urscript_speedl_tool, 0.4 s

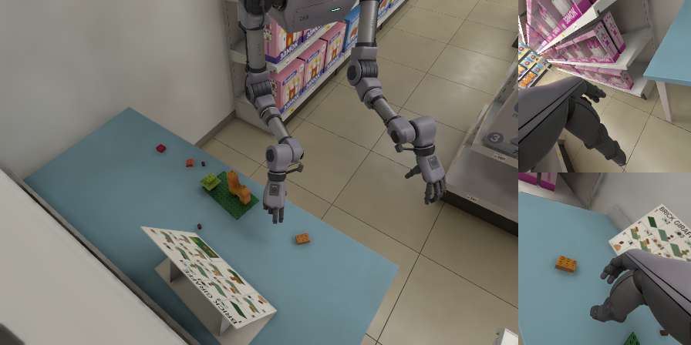R 35 1028 616, 0 100 -2, -12 -2 -99, 53, tips 15 13 125, 24 80 125, 5 81 125, -11 40 66, -27 37 59. L 530 958 661, 0 100 0, -39 0 92, 96, tips 15 12 123, 26 -105 124, 5 -106 125, -16 -106 122, -40 -102 103. Base. Camera 1121, -3 79 61, 100 4 0

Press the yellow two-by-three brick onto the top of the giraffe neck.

speedl(in_tool([0.180, 0.117, 0.078, 0.01, -0.01, -0.65]), a=5) # right
rq_move(113) # right
set_thumb([0.000, 0.000, 0.000]) # right
set_index([0.000, 0.000, 0.000]) # right
set_middle([0.000, 0.000, 0.000]) # right
set_ring([0.000, 0.000, 0.000]) # right
set_little([0.000, 0.000, 0.000]) # right
speedl(in_tool([0.000, 0.000, 0.000, 0.00, 0.00, 0.00]), a=5) # left
rq_move(0) # left
set_thumb([0.000, 0.000, 0.000]) # left
set_index([0.000, 0.000, 0.000]) # left
set_middle([0.000, 0.000, 0.000]) # left
set_ring([0.000, 0.000, 0.000]) # left
set_little([0.000, 0.000, 0.000]) # left
set_base([0.000, 0.000, 0.000])
